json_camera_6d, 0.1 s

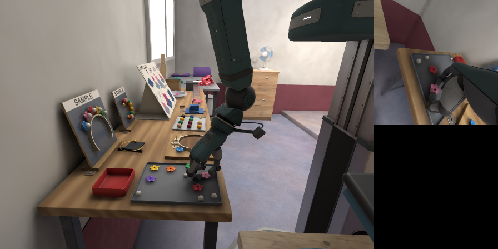R 49 145 555, 1 89 46, -88 23 -42, 11, tips 17 28 106, 18 65 107, 6 43 70. Base. Camera 327, 1 -94 -34
{"arm": {"position": [0.049, 0.145, 0.555], "rotation": [0.481, 0.395, -0.783, -0.877, 0.231, -0.422], "gripper": 0.011, "thumb": [0.017, 0.028, 0.106], "index": [0.018, 0.065, 0.107], "middle": [0.006, 0.043, 0.070]}, "base": [0.000, 0.000, 0.000]}

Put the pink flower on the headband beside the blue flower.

{"arm": {"position": [0.045, 0.123, 0.553], "rotation": [0.465, 0.401, -0.789, -0.885, 0.223, -0.409], "gripper": 0.009, "thumb": [0.017, 0.029, 0.106], "index": [0.018, 0.063, 0.107], "middle": [0.006, 0.043, 0.070]}, "base": [0.000, 0.000, 0.000]}
